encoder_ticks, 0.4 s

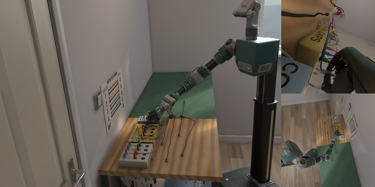R joints 46 21 -57 58 26 -2 -53, 782 -68 74, 93 -17 -32, 19 98 5, 0, tips 18 35 106, 19 55 108, 6 45 65, -10 42 57, -22 41 52. Torso joints 796. Base. Camera 1286 1449 851, -29 -89 -34, -94 33 -8
2573,2290,1397,2707,2343,2026,1443,0,18,35,106,19,55,108,6,45,65,-10,42,57,-22,41,52,796,0,0,2048

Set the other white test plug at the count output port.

2572,2286,1394,2695,2343,2035,1443,0,18,38,104,20,51,106,6,45,64,-11,43,56,-21,41,52,796,0,0,2048
